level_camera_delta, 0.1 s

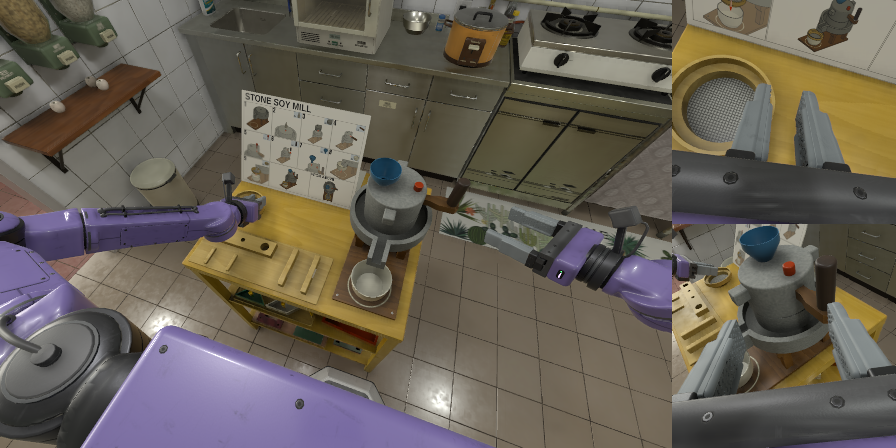R 311 415 276, -60 31 74, 77 0 63, 70. L -236 636 515, 17 60 78, 98 0 -22, 24. Base. Head 18 56. Camera 725, 0 83 56, 100 0 0

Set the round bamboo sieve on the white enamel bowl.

R500500500 L495509506500499500500 B500500500 E500500
